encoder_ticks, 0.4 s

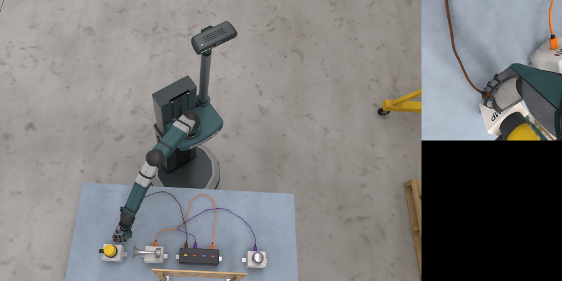R joints 65 64 67 23 -121, 331 -663 887, -20 -78 -59, 57 40 -72, 12, tips 15 30 124, 24 55 125, 6 59 124. Torso joints 709. Base. Camera 878 -536 3116, -31 27 -91, 56 83 5
2785,2780,2814,2311,669,12,15,30,124,24,55,125,6,59,124,709,0,0,2048

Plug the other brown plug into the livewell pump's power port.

2781,2800,2773,2333,668,0,15,41,121,23,49,123,6,54,122,709,0,0,2048
